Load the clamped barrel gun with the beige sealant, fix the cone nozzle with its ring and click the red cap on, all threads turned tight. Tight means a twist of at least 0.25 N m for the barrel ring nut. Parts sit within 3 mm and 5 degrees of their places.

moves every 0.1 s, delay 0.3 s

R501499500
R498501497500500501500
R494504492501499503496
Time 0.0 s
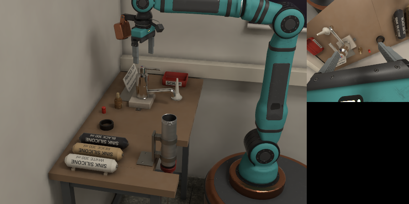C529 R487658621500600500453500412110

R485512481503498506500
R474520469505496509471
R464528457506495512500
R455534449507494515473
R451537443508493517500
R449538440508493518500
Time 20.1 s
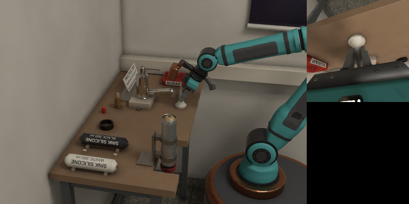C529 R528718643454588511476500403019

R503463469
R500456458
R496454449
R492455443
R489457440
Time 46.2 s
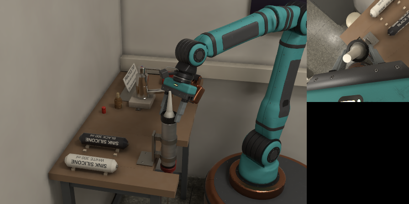C529 R511680539469589467427500568059

R502499500500446500500
R502499499499439500500
R502498500499434500500
R502499500499428500500
R503499500499423500500
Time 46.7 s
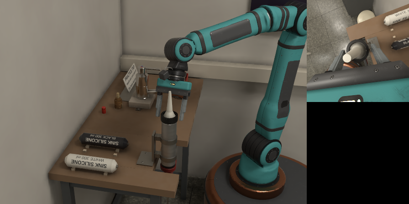C529 R511680539489589457403500525072

R503499501500419500500
R503498501500418499500
R502498502500417499500
R502498502500418499500
R502498502500417499500
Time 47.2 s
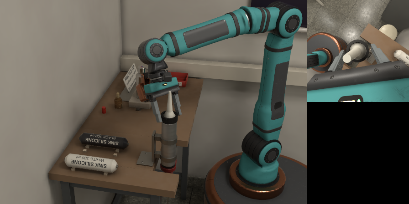C529 R511680539529590466425499434072

R501498502500418499500
R501498502500418499500
R500498501501418499500
R501498501501418499500
R500498501501418499500
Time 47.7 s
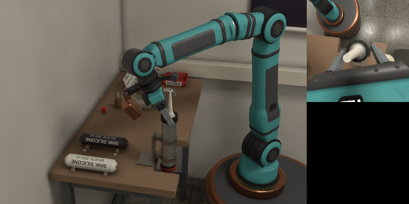C529 R512680540543590510523500403072

R500498501501418499500
R500498501500417499500
R500498501500417500500
R500498500500417500500
R499498500500418500500
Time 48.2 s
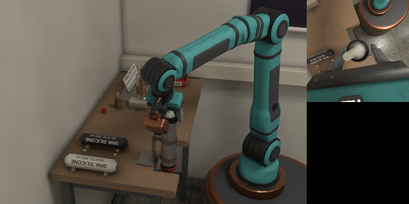C529 R511680540512589544596500474072

R499498499500418500500
R500499499500421500500
R501499499500425501500
R502499499500430501500
R501499499500435501500
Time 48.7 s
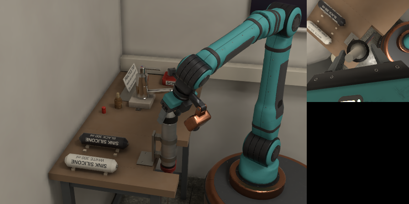C529 R511680540468589531568499573072

R501498499500439501492
R501498499500446501500
R502497500500454501500
R502498500500474500492
R501498500500496500500
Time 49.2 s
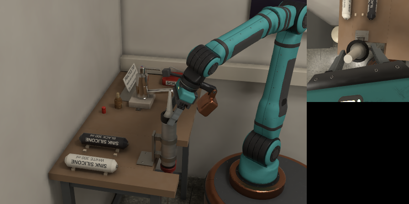C529 R511680540456589494486500599064

R501499501500520500492
R501499501500538500500
R501499501500549500492
R501499501500557501500
R501499501500562501500
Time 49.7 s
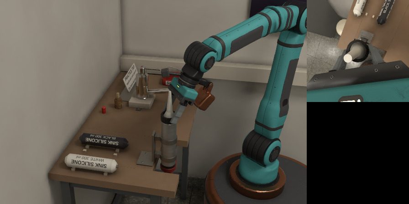C529 R511680540458589483463500593057

R501499501500566501500
R502498501500569501500
R502498501500571501500
R502498501500572501500
R502498501500572501500
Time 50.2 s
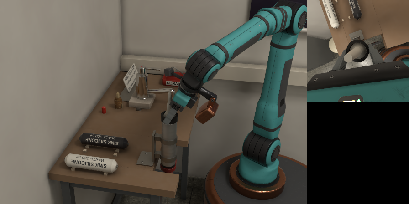C529 R511680540459589519541500591057

R502499501501572501500
R502499500501572501500
R502499500501573501500
R502499500501573501500
R502499500501572501500
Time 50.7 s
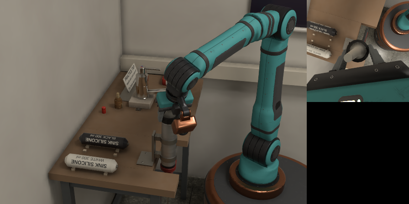C529 R511680540492590544598499521057

R502499500501572500500
R502499500501572500500
R501499499501572500500
R501499499501572500500
R501499499501572500500
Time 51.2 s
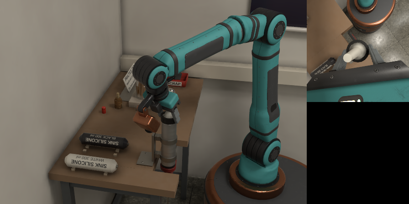C529 R512680540531589532574499432057

R501499499501572500500
R501499499501572500500
R500499499501572499500
R500499499501572499500
R500499500500572499500
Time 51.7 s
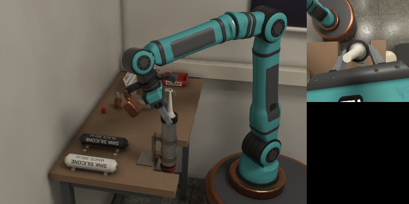C529 R512680540544589494488499401057

R500499500500572500500
R500499500500571500500
R500499500500570500500
R500499500500569500500
R500499500500565500500
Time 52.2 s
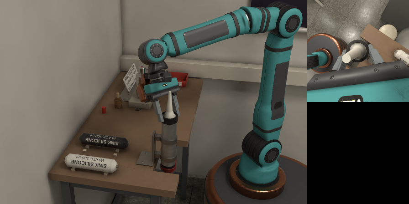C529 R511680539521589460412499452057

R500499501500562500500
R500499501500555500500
R501499501500546500500
R501499501500533501500
R501499500500520501500
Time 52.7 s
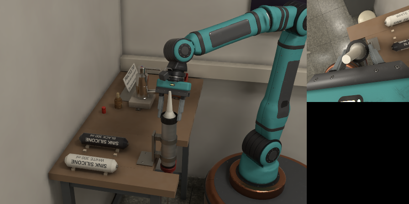C529 R511680539483589458407500537057

hold
hold
hold
hold
hold
